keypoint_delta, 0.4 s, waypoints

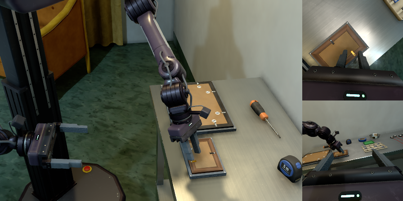R -185 650 682, 100 7 2, 1 7 -100, 110. L 135 804 811, 32 91 -26, -60 -2 -80, 30. Camera 858, 0 59 81, 100 0 0

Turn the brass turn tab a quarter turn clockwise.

R500500500501500501501500501 L502506499500499496500500496
